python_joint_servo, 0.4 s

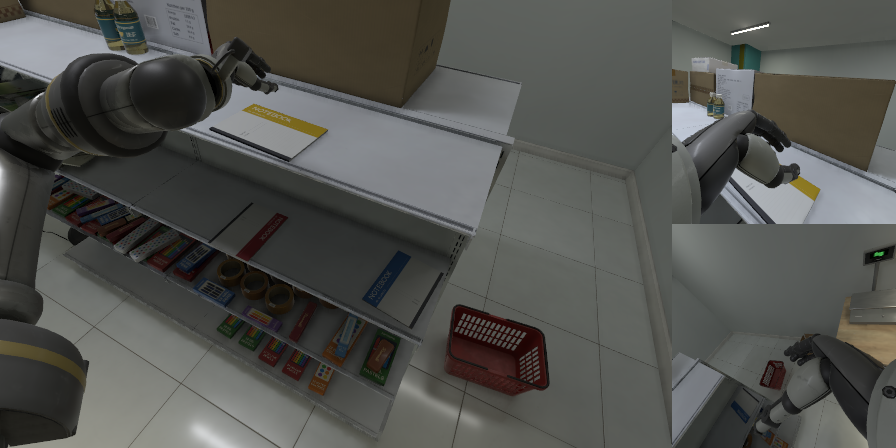R joints 124 48 -61 123 -88 90 -37, 390 -62 1535, 34 80 -49, 81 -51 -28, 81, tips 13 -10 103, 18 89 104, 3 90 105, -11 90 102, -24 88 86. L joints 30 100 4 125 37 -101 123, 412 518 1474, 77 35 -53, 19 -92 -34, 25, tips 13 -22 104, 18 -58 105, 3 -61 105, -10 -59 102, -23 -62 92. Torso joints 356. Camera 340 -22 1691, 25 67 -70, 95 -30 5
right.servo_j([2.160, 0.834, -1.066, 2.144, -1.542, 1.572, -0.641])
right.gripper.move(0.081)
right.move_thumb(0.013, -0.010, 0.103)
right.move_index(0.018, 0.089, 0.104)
right.move_middle(0.003, 0.090, 0.105)
right.move_ring(-0.011, 0.090, 0.102)
right.move_little(-0.024, 0.088, 0.086)
left.servo_j([0.522, 1.739, 0.068, 2.190, 0.648, -1.771, 2.155])
left.gripper.move(0.025)
left.move_thumb(0.013, -0.022, 0.104)
left.move_index(0.018, -0.058, 0.105)
left.move_middle(0.003, -0.061, 0.105)
left.move_ring(-0.010, -0.059, 0.102)
left.move_little(-0.023, -0.062, 0.092)
torso.move(0.356)

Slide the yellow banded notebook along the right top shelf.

right.servo_j([2.157, 0.833, -1.068, 2.147, -1.544, 1.569, -0.639])
left.servo_j([0.078, 1.913, 0.179, 1.999, 0.706, -1.650, 2.429])
left.gripper.move(0.026)
left.move_thumb(0.013, -0.020, 0.104)
left.move_middle(0.003, -0.059, 0.105)
left.move_little(-0.023, -0.061, 0.092)
torso.move(0.357)
